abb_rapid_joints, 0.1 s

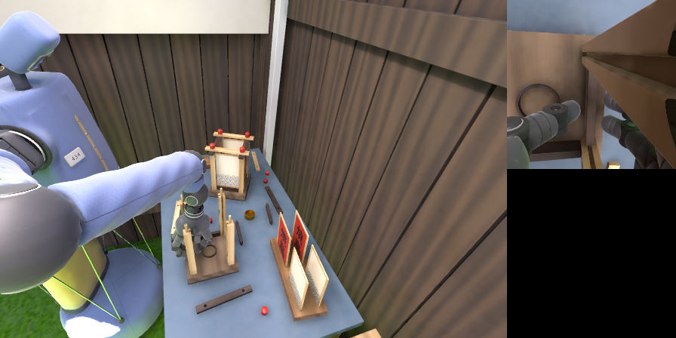R joints 118 41 -125 129 -69 14 -23, 555 -227 853, -14 -4 -99, -95 -27 15, 24, tips 0 -24 177, 15 23 178, -15 23 178. Torso joints 591. Base. Camera 735 -776 1626, 4 80 -60, 100 -1 5
MoveAbsJ [117.7,41.3,-124.7,128.9,-68.7,14.1,-23.4], vmax, fine, tool0;
g_MoveTo 24.4;
Set_thumb [0.0,-24.4,176.9];
Set_index [15.2,22.6,178.3];
Set_middle [-15.2,22.5,177.9];
Set_torso [591.2];
Set_base [0.0,0.0,0.0];

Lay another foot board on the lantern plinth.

MoveAbsJ [121.0,41.8,-123.0,129.5,-70.5,18.2,-23.3], vmax, fine, tool0;
g_MoveTo 27.7;
Set_thumb [0.0,-26.5,176.9];
Set_index [15.2,24.4,178.3];
Set_middle [-15.2,24.3,177.8];
